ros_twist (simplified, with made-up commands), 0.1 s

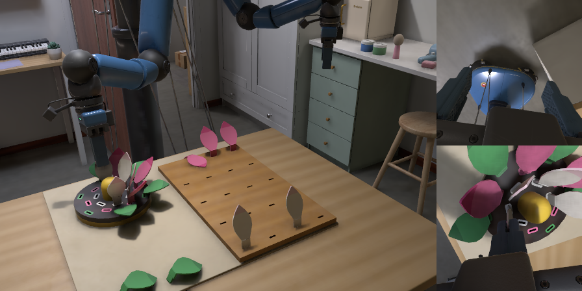R 33 -661 100, 15 -18 -97, 62 -75 23, 3. L 571 22 160, 0 0 -100, 0 -100 0, 94. Base. Camera 488 -1477 581, -18 87 -45, 98 19 -3

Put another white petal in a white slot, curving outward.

right_twist: {linear: {x: 0.000, y: 0.000, z: 0.000}, angular: {x: -0.04, y: -0.01, z: 0.00}}
right_gripper: {position: 0.004}
left_twist: {linear: {x: 0.000, y: 0.000, z: 0.000}, angular: {x: 0.00, y: 0.00, z: 0.00}}
left_gripper: {position: 0.094}
cmd_vel: {linear: {x: 0.000, y: 0.000}, angular: {z: 0.00}}
